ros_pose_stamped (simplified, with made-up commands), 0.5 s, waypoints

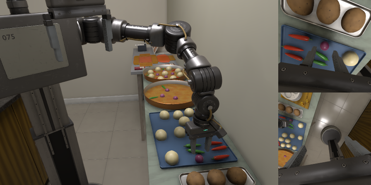R 481 63 487, 0 0 -100, 0 -100 0, 110. L 581 400 62, 0 0 -100, -44 -90 0, 46. Base. Camera 909 -89 578, -74 51 -43, 59 81 -6
right_pose: {position: {x: 0.4806, y: 0.0632, z: 0.4870}, orientation: {x: 1.000, y: 0.000, z: 0.000, w: 0.001}}
right_gripper: {position: 0.1100}
left_pose: {position: {x: 0.5811, y: 0.4002, z: 0.0618}, orientation: {x: -0.974, y: 0.228, z: 0.000, w: 0.002}}
left_gripper: {position: 0.0456}
base: {forward: 0.0000, left: 0.0000, turn_left: 0.000}

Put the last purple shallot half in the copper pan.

right_pose: {position: {x: 0.4805, y: 0.0639, z: 0.4870}, orientation: {x: 1.000, y: 0.000, z: -0.001, w: 0.001}}
left_pose: {position: {x: 0.5816, y: 0.4009, z: 0.0220}, orientation: {x: -0.974, y: 0.228, z: 0.001, w: 0.002}}
left_gripper: {position: 0.0416}
base: {forward: -0.0002, left: 0.0000, turn_left: 0.000}
